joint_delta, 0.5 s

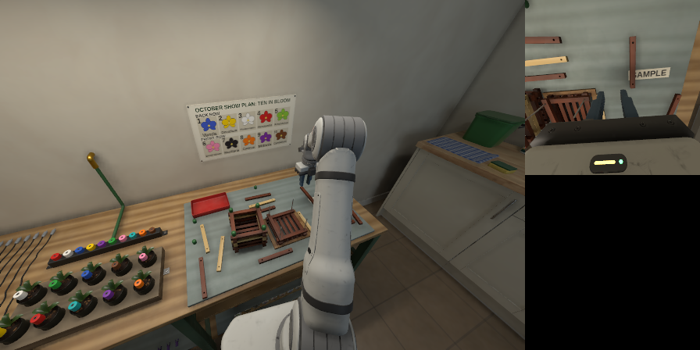R joints 22 36 88 0 57 -30, 611 -223 155, 0 1 -100, 14 -99 -1, 29. Torso joints 502. Camera 8 131 726, 77 -17 -62, -22 -98 0

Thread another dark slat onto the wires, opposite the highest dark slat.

R532633377498487469501
